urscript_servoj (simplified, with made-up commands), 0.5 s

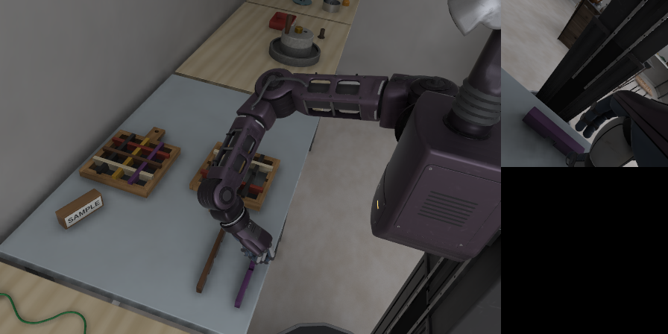R joints 78 11 -116 90 116 -72 -111, 323 13 891, 0 0 -100, -100 1 0, 25, tips 13 20 104, 20 58 105, 5 58 105, -8 34 56, -18 33 50. Torso joints 760. Base. Camera 244 556 1653, 16 -73 -67, -95 -30 10
servoj([1.3628, 0.1998, -2.0227, 1.5644, 2.0288, -1.2493, -1.9437])
rq_move(176)
set_thumb([0.013, 0.020, 0.104])
set_index([0.020, 0.058, 0.105])
set_middle([0.005, 0.058, 0.105])
set_ring([-0.008, 0.034, 0.056])
set_little([-0.018, 0.033, 0.050])
set_torso([0.760])
set_base([0.000, 0.000, 0.0000])

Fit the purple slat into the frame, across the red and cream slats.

servoj([1.3092, 0.1829, -2.0330, 1.5034, 1.9982, -1.2381, -1.9754])
rq_move(175)
set_middle([0.005, 0.058, 0.106])
set_ring([-0.008, 0.034, 0.055])
set_little([-0.017, 0.032, 0.050])
